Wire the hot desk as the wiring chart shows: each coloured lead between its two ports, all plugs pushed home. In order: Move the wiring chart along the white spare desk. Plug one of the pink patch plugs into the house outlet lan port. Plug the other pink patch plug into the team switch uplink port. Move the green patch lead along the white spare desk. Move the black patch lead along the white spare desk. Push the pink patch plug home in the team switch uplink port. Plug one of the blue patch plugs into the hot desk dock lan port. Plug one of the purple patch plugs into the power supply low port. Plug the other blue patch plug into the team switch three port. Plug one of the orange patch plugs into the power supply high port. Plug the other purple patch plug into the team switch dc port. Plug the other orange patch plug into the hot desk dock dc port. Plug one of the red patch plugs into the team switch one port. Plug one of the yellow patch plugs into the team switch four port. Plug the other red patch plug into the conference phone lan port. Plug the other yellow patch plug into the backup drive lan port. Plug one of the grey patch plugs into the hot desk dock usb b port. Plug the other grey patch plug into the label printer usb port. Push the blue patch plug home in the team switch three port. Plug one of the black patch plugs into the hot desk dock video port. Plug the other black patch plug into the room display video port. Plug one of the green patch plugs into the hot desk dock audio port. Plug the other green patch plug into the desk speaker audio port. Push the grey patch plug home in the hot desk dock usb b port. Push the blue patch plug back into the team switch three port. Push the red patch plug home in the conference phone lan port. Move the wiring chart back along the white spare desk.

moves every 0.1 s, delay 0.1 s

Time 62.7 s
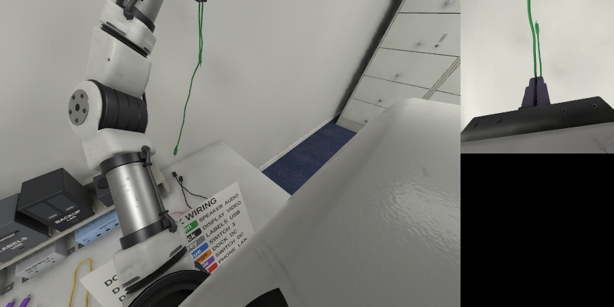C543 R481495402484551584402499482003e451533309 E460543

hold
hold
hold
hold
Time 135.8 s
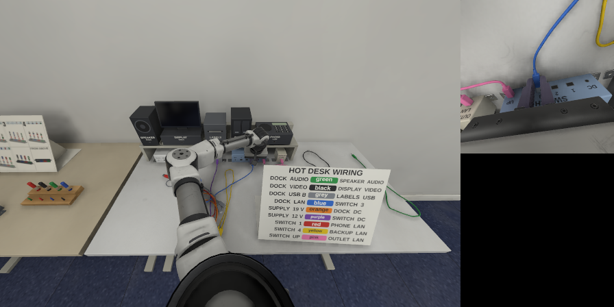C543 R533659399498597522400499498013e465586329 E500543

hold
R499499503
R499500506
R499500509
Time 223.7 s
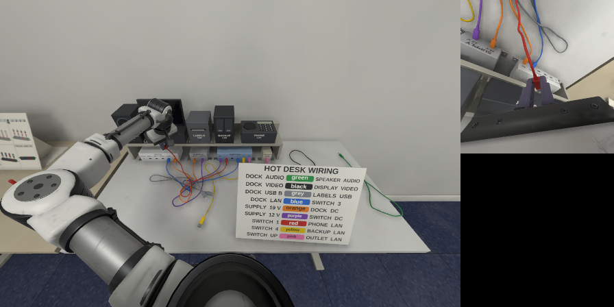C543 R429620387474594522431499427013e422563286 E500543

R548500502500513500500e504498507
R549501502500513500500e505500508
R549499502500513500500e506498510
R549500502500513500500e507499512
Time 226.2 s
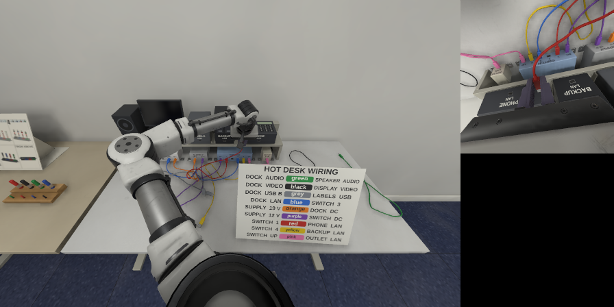C543 R516620393499593536400499499013e446563316 E500543

R532502508e525501517
R533502508e527502517
R532502509e527502516
R528509509e524505514
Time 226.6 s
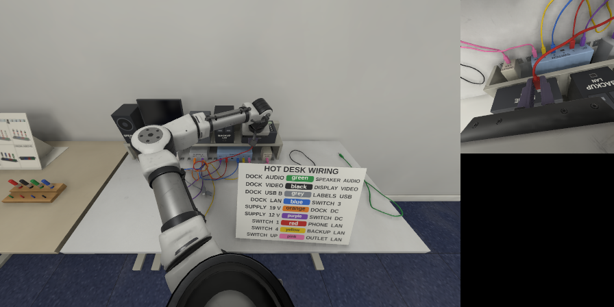C543 R529620397499593536400499499013e456563323 E500543

R523514508
R513516506
R505514504
R501508502
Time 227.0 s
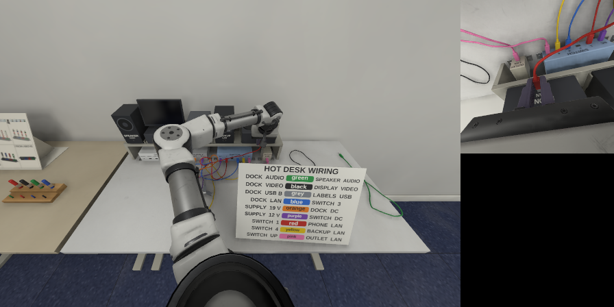C543 R538626400498593536400499499013e465567328 E500543

hold
hold
hold
R499500503
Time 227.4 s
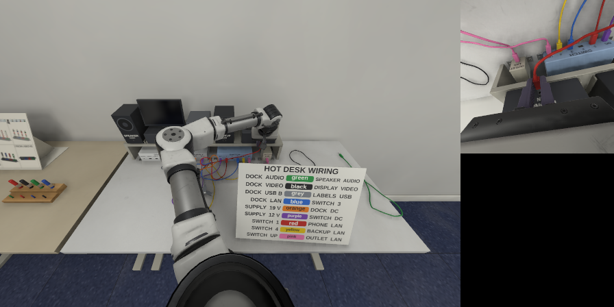C543 R539627401499593537400499499013e465567328 E500543

R499500506
R500500506
R501500505
R500500505
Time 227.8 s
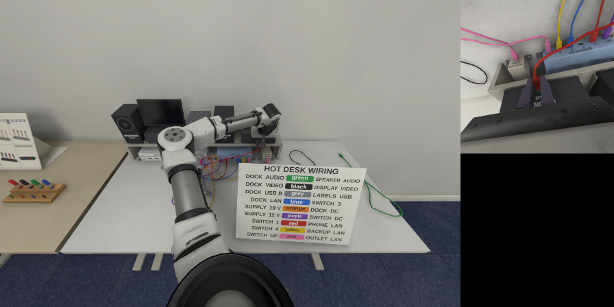C543 R538627403499593536400499499013e465567328 E500543

R500500505
R500500504
hold
R500500502
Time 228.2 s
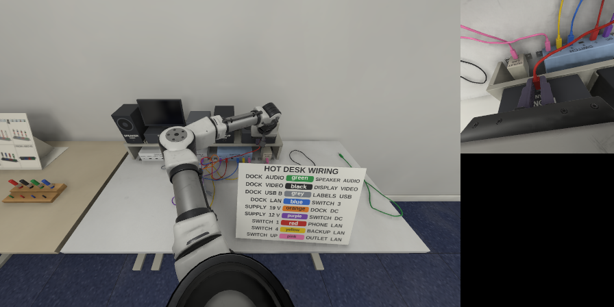C543 R538627404499593536400499499013e466568329 E500543

hold
hold
R500500504
R500500506
R500500508
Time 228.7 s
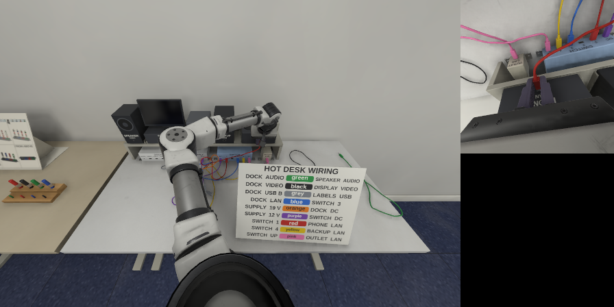C543 R538627404499593536400499499013e467568329 E500543

R500500511
R500501511
R500500509
hold
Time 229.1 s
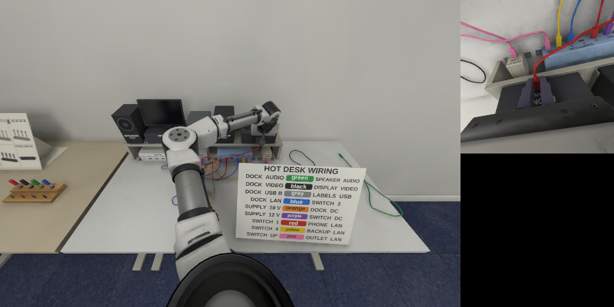C543 R538627406498594535400499499013e468568330 E500543

R500501508
R500501506
R500501503e498496499
R500501501
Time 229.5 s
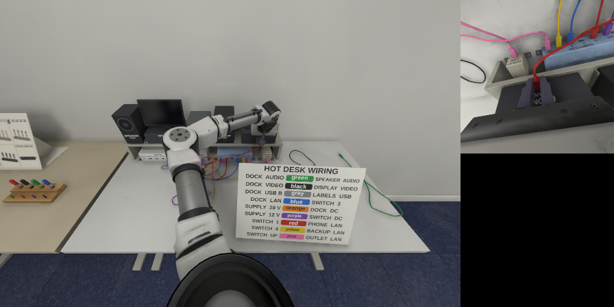C543 R538627406498594535400499499013e468568330 E500543

R500501499
hold
hold
R500500500500500500512
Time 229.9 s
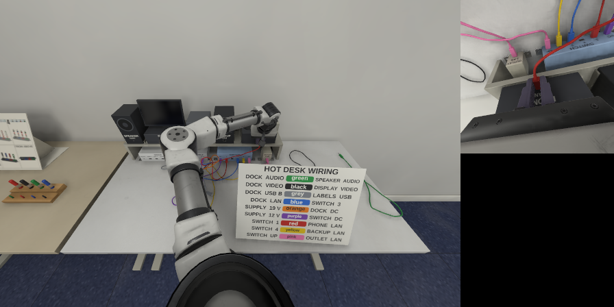C543 R538628405499593537400499499013e467568329 E500543

hold
R501500501
hold
R500500500
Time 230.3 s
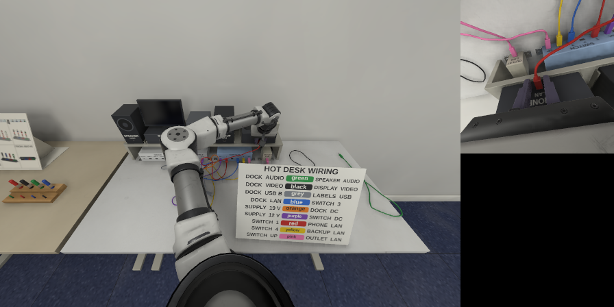C543 R539628406499593537400499499025e467568329 E500543

hold
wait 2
R499489497500501500500
R497478492500504500500
R489476483500514500500
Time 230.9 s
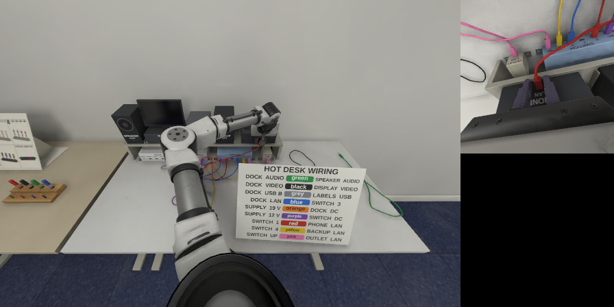C543 R538626405499593537400499500025e467567329 E500543

R480483474500524500500e461494479
R475491468500531500500e453500473
R474497466500533500500e453507470
R474500465499534500500e457512469
